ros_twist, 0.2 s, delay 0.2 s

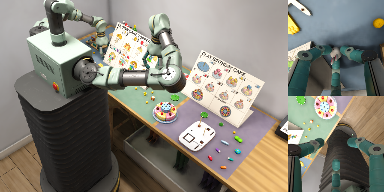R 331 -328 1172, 0 0 -100, -100 -5 0, 53, tips 0 -35 147, 30 17 147, -30 18 146. L 549 337 800, -4 -15 -99, -6 99 -15, 21, tips 0 19 147, 16 -9 147, -16 -9 147. Base. Camera -540 -1024 2018, 55 48 -68, 69 -73 4

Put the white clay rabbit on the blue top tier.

right_twist: {linear: {x: 0.000, y: 0.000, z: 0.000}, angular: {x: 0.00, y: 0.00, z: 0.00}}
right_gripper: {position: 0.053}
right_thumb: {thumb_x: 0.000, thumb_y: 0.000, thumb_z: 0.000}
right_index: {index_x: 0.000, index_y: 0.000, index_z: 0.000}
right_middle: {middle_x: 0.000, middle_y: 0.000, middle_z: 0.000}
left_twist: {linear: {x: 0.000, y: 0.000, z: 0.000}, angular: {x: 0.00, y: 0.00, z: 0.00}}
left_gripper: {position: 0.004}
left_thumb: {thumb_x: 0.000, thumb_y: -0.032, thumb_z: -0.018}
left_index: {index_x: -0.042, index_y: 0.026, index_z: -0.023}
left_middle: {middle_x: 0.042, middle_y: 0.021, middle_z: -0.023}
cmd_vel: {linear: {x: 0.000, y: 0.000}, angular: {z: 0.00}}
